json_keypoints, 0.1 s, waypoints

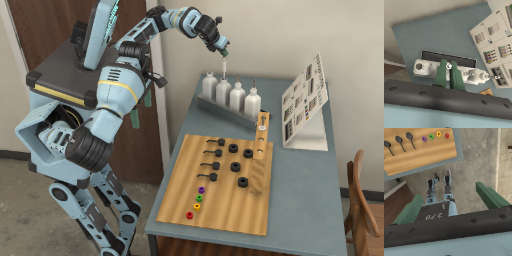R 318 -181 433, 0 0 -100, 0 -100 0, 110. L 469 491 324, 31 51 -80, 86 -52 0, 8. Base. Camera 741 -1183 1172, -20 77 -60, 97 23 -4
{"right": {"points": [318.2, -180.9, 552.7, 317.9, -116.1, 432.6, 317.8, -246.1, 432.8]}, "left": {"points": [431.8, 429.8, 420.3, 480.9, 483.4, 323.8, 456.7, 498.1, 323.8]}, "base": [0.0, 0.0, 0.000]}

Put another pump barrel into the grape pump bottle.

{"right": {"points": [316.9, -180.8, 552.7, 316.9, -115.8, 432.7, 316.9, -245.8, 432.7]}, "left": {"points": [432.1, 431.6, 402.6, 477.4, 485.0, 304.7, 459.8, 495.6, 304.5]}}
